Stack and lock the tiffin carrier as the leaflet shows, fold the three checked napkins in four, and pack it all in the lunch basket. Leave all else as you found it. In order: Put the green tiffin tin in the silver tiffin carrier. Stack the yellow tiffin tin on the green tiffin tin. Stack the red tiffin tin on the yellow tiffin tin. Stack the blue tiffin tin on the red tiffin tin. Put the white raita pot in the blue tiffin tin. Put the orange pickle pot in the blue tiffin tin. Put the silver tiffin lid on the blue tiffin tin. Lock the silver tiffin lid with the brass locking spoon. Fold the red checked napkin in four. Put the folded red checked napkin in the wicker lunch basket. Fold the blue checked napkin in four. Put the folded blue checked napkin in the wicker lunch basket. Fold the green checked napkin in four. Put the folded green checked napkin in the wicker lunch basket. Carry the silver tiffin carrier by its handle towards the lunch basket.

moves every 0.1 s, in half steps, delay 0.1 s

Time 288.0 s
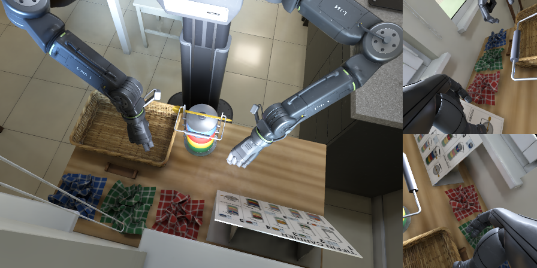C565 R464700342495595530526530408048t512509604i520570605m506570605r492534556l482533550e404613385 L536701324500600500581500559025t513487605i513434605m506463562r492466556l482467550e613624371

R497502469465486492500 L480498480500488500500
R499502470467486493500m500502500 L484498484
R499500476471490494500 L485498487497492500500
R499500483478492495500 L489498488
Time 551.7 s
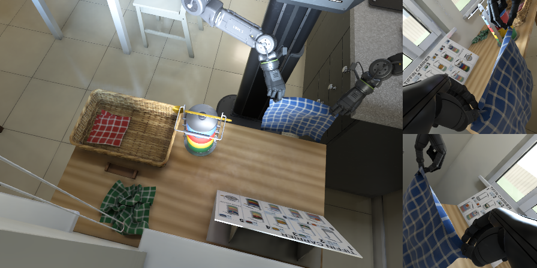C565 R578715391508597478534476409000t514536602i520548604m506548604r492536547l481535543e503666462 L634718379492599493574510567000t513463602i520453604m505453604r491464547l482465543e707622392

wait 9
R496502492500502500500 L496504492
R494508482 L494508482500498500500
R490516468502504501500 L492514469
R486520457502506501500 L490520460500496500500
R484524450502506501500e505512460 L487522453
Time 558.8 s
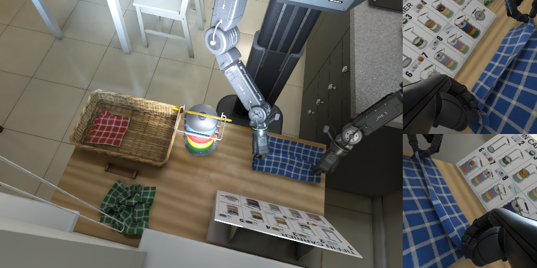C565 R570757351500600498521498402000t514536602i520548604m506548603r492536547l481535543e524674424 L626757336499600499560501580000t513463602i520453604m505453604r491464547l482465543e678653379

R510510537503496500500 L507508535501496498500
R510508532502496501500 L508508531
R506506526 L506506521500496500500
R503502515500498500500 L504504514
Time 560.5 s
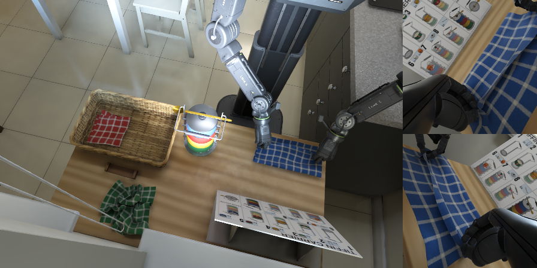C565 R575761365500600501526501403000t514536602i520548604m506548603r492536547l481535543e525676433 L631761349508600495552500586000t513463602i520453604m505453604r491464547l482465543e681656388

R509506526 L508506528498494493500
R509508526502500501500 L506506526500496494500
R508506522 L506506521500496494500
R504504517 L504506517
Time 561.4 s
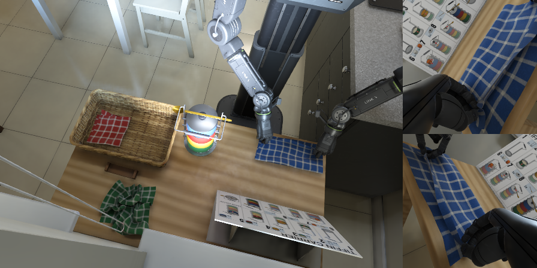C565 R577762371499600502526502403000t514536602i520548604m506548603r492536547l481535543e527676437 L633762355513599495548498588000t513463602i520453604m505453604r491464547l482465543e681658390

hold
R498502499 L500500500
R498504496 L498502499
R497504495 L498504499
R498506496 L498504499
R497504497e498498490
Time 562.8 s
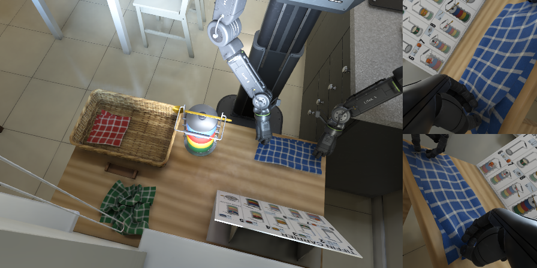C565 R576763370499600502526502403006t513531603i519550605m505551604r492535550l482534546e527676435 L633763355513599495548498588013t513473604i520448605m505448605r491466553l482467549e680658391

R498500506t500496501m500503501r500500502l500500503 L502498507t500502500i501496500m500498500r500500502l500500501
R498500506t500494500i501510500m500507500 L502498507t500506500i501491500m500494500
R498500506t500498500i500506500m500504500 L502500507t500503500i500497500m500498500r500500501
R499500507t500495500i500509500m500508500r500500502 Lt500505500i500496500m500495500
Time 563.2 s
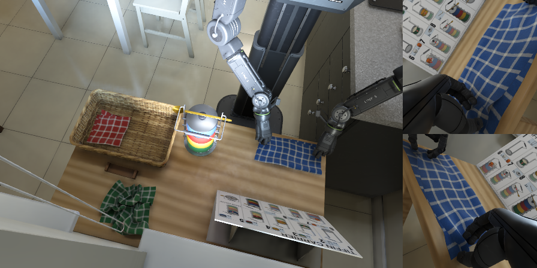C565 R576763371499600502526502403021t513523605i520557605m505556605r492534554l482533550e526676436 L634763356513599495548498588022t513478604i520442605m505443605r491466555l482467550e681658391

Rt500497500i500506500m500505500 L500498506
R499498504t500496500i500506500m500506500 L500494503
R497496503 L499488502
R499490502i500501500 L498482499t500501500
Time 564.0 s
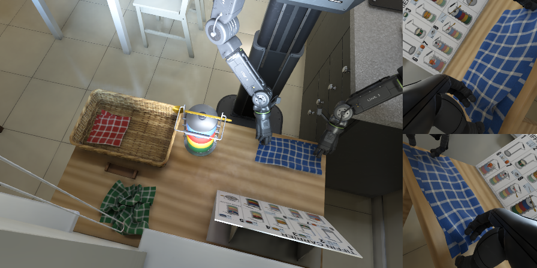C565 R576761371499600502526502403034t512517605i520564605m505563605r492534556l482533550e525676437 L633759356513599495548499587032t513483604i520438605m505438605r491466555l482467550e683656391

R505464491488502498500 L473464485501506508500
R508460488485504496500 L470466485502508510500e507482480
R510458488483506496500 L470466485499508510500e507482480
R512458489483506496500 L470466485499508510500
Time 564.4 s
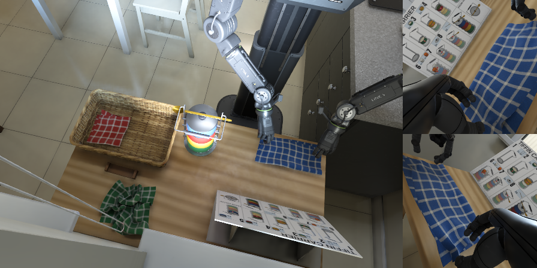C565 R577755369501600496525496403032t512517605i520562605m505562605r492534556l482533550e523676440 L629753353508600495552500586032t513483604i520438605m505438605r491466555l482467550e685653389

R512460489483504496500 L470464485501508508500
R511466491485504496500 L475470489502508507500
R508472491487502497500 L479476490500506506500
R504484495
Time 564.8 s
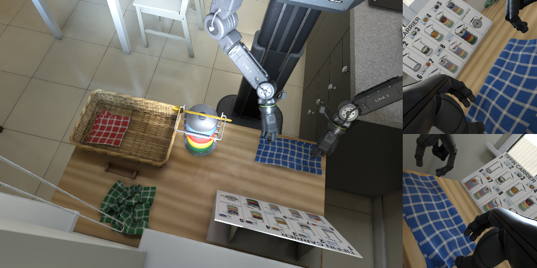C565 R579748367503599486522486403032t512517605i520562605m505562605r492534556l482533550e524676444 L624748351503600495556503583032t513483604i520438605m505438605r491466555l482467550e686650385

L493492499500502503500
hold
L499498502
hold
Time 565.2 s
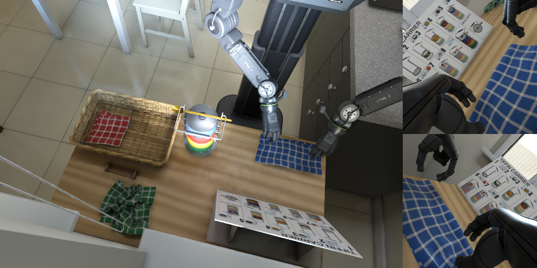C565 R580746366503598483521483404032t512517605i520562605m505562605r492534556l482533550e525676445 L623746350501600495557504582032t513483604i520438605m505438605r491466555l482467550e687649385

hold
hold
R500498503
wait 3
R505496504497502500500t500499500 L494492500500506500500
R509490505493502499500i500501500m500501500e506500508 L491486498500512500500t500501500i500499500m500499500
R512488508491502498500t500499500 L488476495500522500500
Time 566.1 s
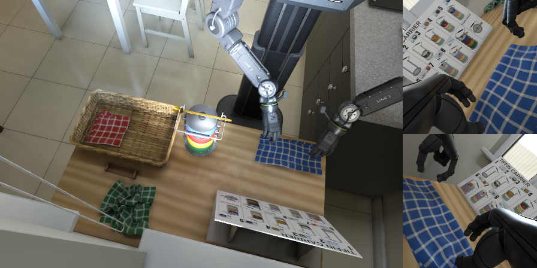C565 R580746366503598483521482404032t512517605i520562605m505562605r492534556l482533550e525676445 L623746350501600495558504582032t513483604i520438605m505438605r491466555l482467550e687649384

R515486507491502498500t500498500i500502500m500502500 L485468496500530500500
R519482508488504498500 L482464493500534500500t500501500
R522478508486504498500t500497500i500503500m500502500 L481462492500536500500t500501500i500499500m500499500
R525476511483504499500i500502500 L481462492502536501500t500501500
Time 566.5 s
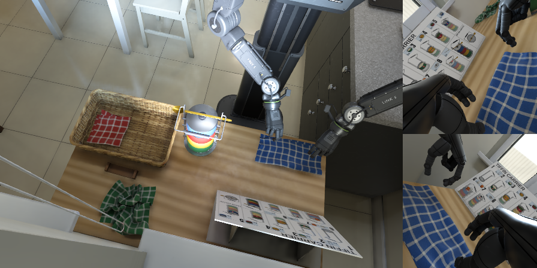C565 R583743367504597477519477405036t512515605i520563605m505564605r492534556l482533550e527676448 L620741349500600495570503572034t512484604i520437605m505437605r491466555l482467550e688645381

R525476511483504499500t500498500i500502500m500502500 L481460495503536500500t500502500i500499500m500499500
R526476509484506497500t500498500m500502500 L480462493503536500500
R526476509484506497500t500498500i500502500m500503500 L480462493503538500500i500499500m500499500
R526476509483504496500t500498500i500502500m500502500 L481462492500538500500
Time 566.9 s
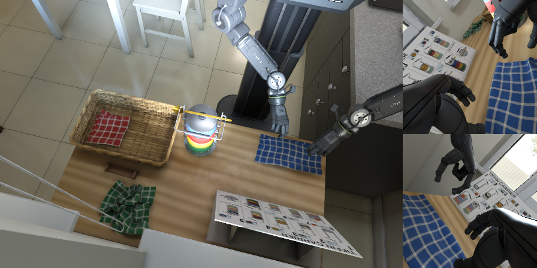C565 R587739368504595468516468407040t512513605i520566605m505566605r492534556l482533550e532676452 L617735347499600496584503555036t512485604i520436605m505436605r491466555l482467550e688638374

R525476511481504497500t500498500i500502500m500502500 L481460492500536500500t500501500i500498500m500499500
R527476512481504497500t500498500i500502500 L480462493501536498500m500499500
R528476510483504499500t501497500i500502500m500502500 L480462493503536500500t500501500m500499500
R526476509484504497500i500502500m500502500 L482462493503536500500m500499500
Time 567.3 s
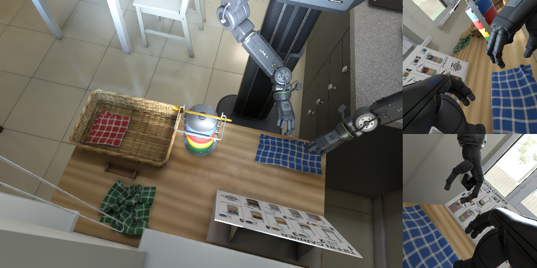C565 R592735369505591458513458410045t512511605i520568605m505568605r492534556l482533550e536675455 L614728345498600496594503535039t512486604i520435605m505435605r491466555l482467550e685630365

R526476509484504497500t500498500i500502500m500502500 L484462491503536500500t500502500i500499500m500499500
R526476509484506497500t500498500i500502500m500502500 L481462492501536498500m500499500
R526476509483506499500t500498500i500503500m500502500 L481462492501536498500i500499500m500499500
R525476511483504499500t500498500m500502500 L481462492501536498500m500499500
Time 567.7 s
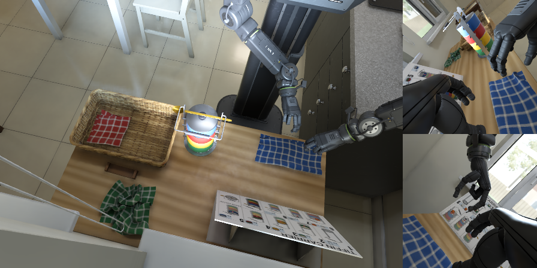C565 R597731370505586450510449414050t513508605i520570605m505571605r492534556l482533550e539675456 L611722344497600498599503513041t512488604i520434605m505434605r491466555l482467550e679620356

R525476511483504499500t500498500i500502500m500502500 L481462492501536498500t500501500i500499500m500499500
R526476509484504497500t500498500i500502500m500502500 L481462492501536498500m500499500
R526476509484504497500t500497500i500502500m500502500 L480462493501536498500t500501500i500498500m500499500e454456471
R522480508486504498500t500498500 L481462492501536498500m500499500e463462479
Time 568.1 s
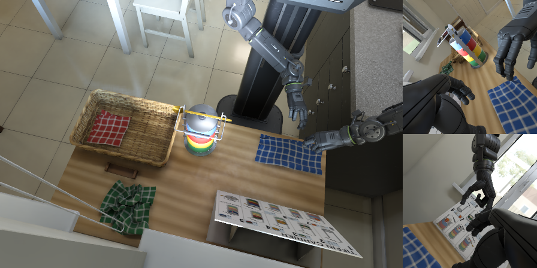C565 R602727371504581441507441420055t513506605i520573605m505573605r492534556l482533550e541675455 L608715342497600499600503492043t512489604i520433605m505433605r491466555l482467550e671611349

R518482507488502498500t500498500i500501500m500502500 L482462493501536498500t501501500m500499500e467466483
R516486506488502498500i500501500 L484468494501532498500e472476487
R513488506491502498500 L487476497501524498500
R509492505 L493486499501514498500
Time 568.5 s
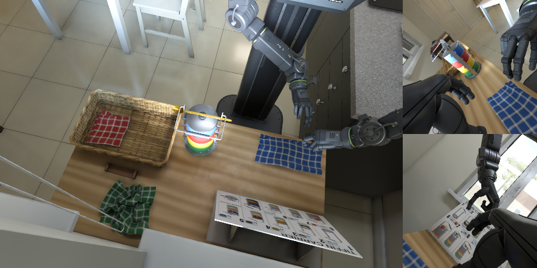C565 R605723372504576435505435424059t513504605i520575605m506575605r492534556l482533550e543675454 L605709340497600500596502471045t513489604i520432605m505432605r491466555l482467550e666605346

hold
L499496502
L497498503
hold
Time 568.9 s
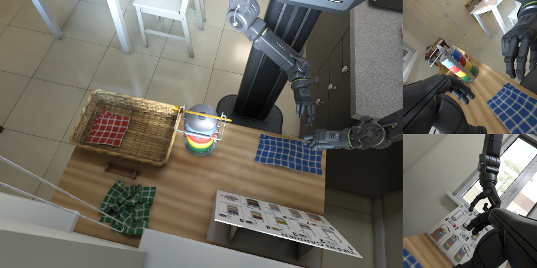C565 R607723372503574433504433426059t513503605i520575605m506575605r492534556l482533550e544675454 L604707340498600501594502465045t513490604i520432605m505432605r491466555l482467550e664603345

hold
hold
L497498503
L496498505
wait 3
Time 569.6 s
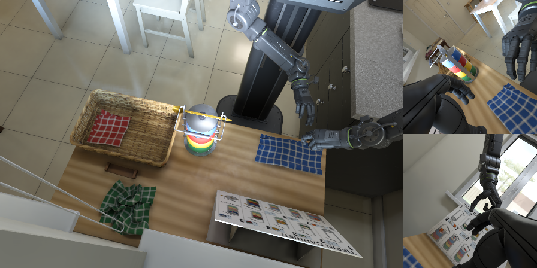C565 R607723372504574433504433426059t513503605i520575605m506575605r492534556l482533550e544675454 L604707340498600501594502465045t513490604i520432605m505432605r491466555l482467550e664603345

hold
R499504502e497508497 L499506502e504510501
R499516502e497520497 L499516502e504522501
R497530503e498534499 L499530502e502534501
R497544503e501544498 L499544502e500546500
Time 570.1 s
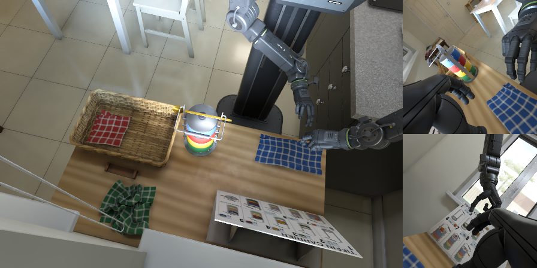C565 R607724372503574433504433426059t513503605i520575605m506575605r492534556l482533550e544676454 L604709340498600501594502465045t513490604i520432605m505432605r491466555l482467550e664605345

R497558503e502550494 L499556502e497558500
R499560502e502552494 L497558503e497560500
R499558502e502552494 L497558503e497558500
R500554503e503550497 L499554504e500556500
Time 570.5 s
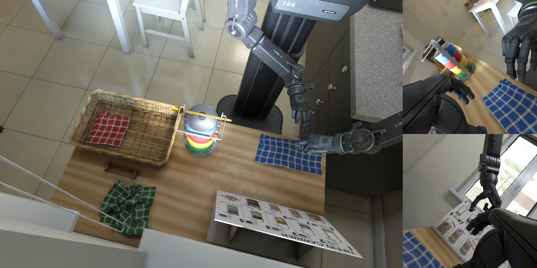C565 R607734372503574433504433426059t513503605i520575605m506575605r492534556l482533550e544684453 L603719340498600501594502465045t513490604i520432605m505432605r491466555l482467550e664614345

R500548503e501550498 L500548503e500550500
R500548503e500550500 L500548503e500550500
R499548502e500552500 L499548502e500550500
R499550502e500552500 L499550502e500552500
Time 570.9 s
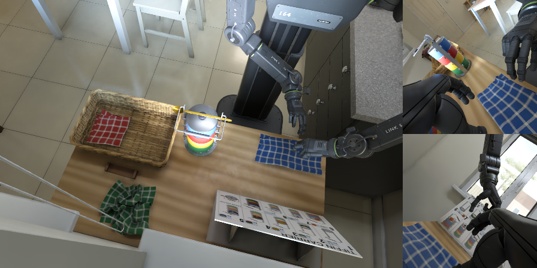C565 R607743372503574433504433426059t513503605i520575605m506575605r492534556l482533550e544693453 L604728340498600501594502465045t513490604i520432605m505432605r491466555l482467550e664623345

R499550502e500552500 L499550502e500552500
R497548503e500552500 L499548502e500550500
R497548503e500550500 L497548503e500550500
R499548502e500550500 L497548503e500550500
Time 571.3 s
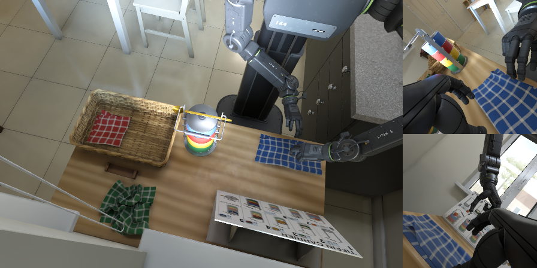C565 R607752372503574433504433426059t513503605i520575605m506575605r492534556l482533550e544702453 L604737340498600501594502465045t513490604i520432605m505432605r491466555l482467550e664632345

R499548502e502550501 L499548504e500550500
R499548502e502550501 L500546503e500548500
R499542502e500550503 L499540502e500544500
R499532502e498544506 L499530502e501534498
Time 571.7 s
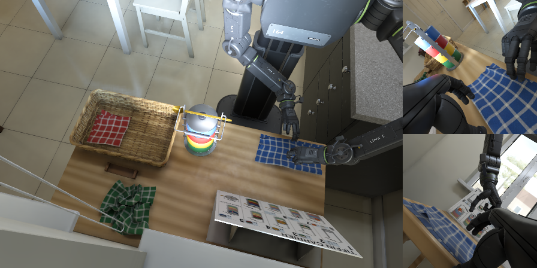C565 R607761372504574433504433426059t513503605i520575605m506575605r492534556l482533550e544711453 L604746340498600501594502465045t513490604i520432605m505432605r491466555l482467550e664640345

Re499528504 L499518502e500520500
L499506502e500508500
Le500504500
hold
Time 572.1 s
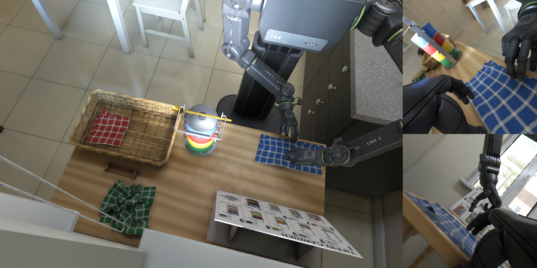C565 R607763372504574433504433426059t513503605i520575605m506575605r492534556l482533550e544716454 L603748340498600501594502465045t513490604i520432605m505432605r491466555l482467550e664645345

hold
hold
R499508502
R499516502498500499500
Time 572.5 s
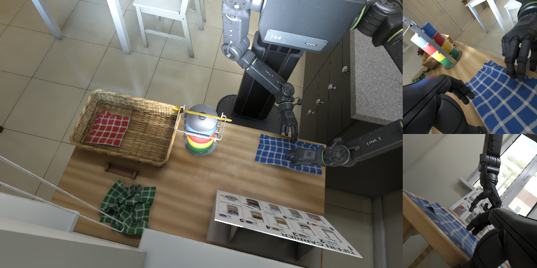C565 R607764372504574433504433426059t513503605i520575605m506575605r492534556l482533550e544716454 L603749340498600501594502465045t513490604i520432605m505432605r491466555l482467550e664645345

R499520502
R500522503
R500520503
R500518503
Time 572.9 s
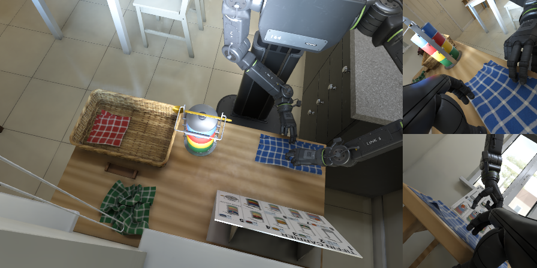C565 R607767372504574433504433426059t513503605i520575605m506575605r492534556l482533550e545717452 L603749340498600501594502465045t513490604i520432605m505432605r491466555l482467550e664645345

R499514502
R499512502
hold
Rt500502500i500497500m500497500
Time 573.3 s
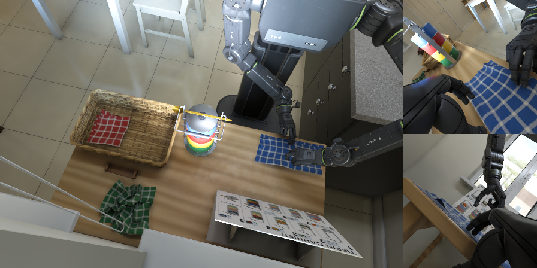C565 R607770372504574433504433426059t513503605i520575605m506575605r492534556l482533550e546717450 L603749340498600501594502465045t513490604i520432605m505432605r491466555l482467550e664645345

R499498504t500503500i500498500m500498500r500500499
R500496506t500508500i500495500m500496500r500500498l500500498
R502494507t500504500i500495500m500495500r500499500l501500500
R502494507t500504500i500494500m500495500r500500501
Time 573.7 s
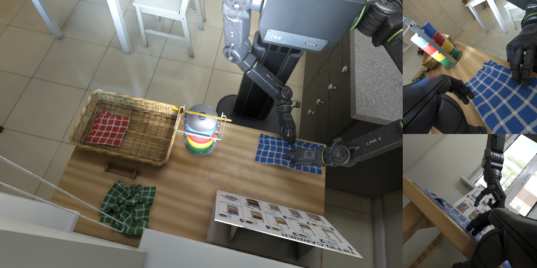C565 R607770372504574433504433426052t513508605i520573605m505573605r492534555l482533549e546717451 L603749340498600501594502465045t513490604i520432605m505432605r491466555l482467550e664645345

R502494507t500504500i500495500m500495500l500500501
R502494507i500495500m500495500
R502494507t500504500i500495500m500495500
R502494507t500504500i500495500m500495500
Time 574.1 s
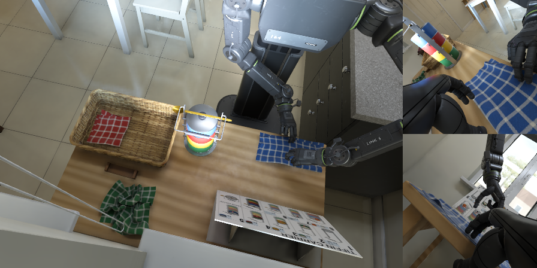C565 R608768373504574433504433426041t513513605i520566605m505567605r492534556l482533550e546716452 L603749340498600501594502465045t513490604i520432605m505432605r491466555l482467550e664645345

R502494507t500504500i500495500m500495500
R502494507t500504500i500495500m500495500
R502494507t500504500i500495500m500495500
R501494508t500504500i500495500m500495500
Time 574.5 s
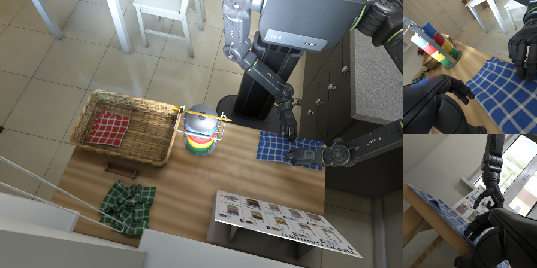C565 R608768374504574433504433426032t513517605i520562605m505562605r492534556l482533550e546716452 L603749340498600501594502465045t513490604i520432605m505432605r491466555l482467550e664645345

R502494510t500505500i500495500m500495500
R502496510t500501500i500499500m500499500
R502498513t500506499i499497499m500497499r500500499l500500499
R502498513t500502500i500498500m500498500l501500500
